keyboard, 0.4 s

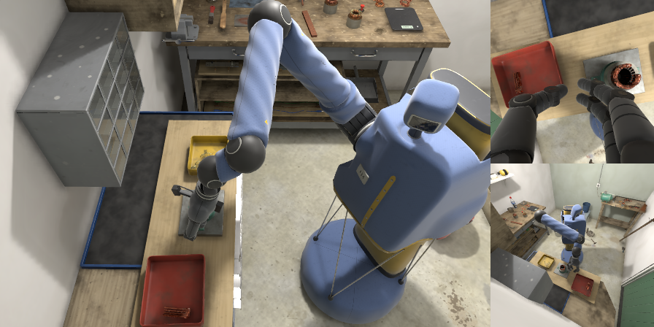R -143 969 528, -26 96 -1, 28 9 96, 16, tips 0 -20 177, 15 18 178, -15 19 178. Camera 1143, 0 79 61, 100 0 0

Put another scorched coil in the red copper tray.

> d6 w88 k1 e8 l8 x1
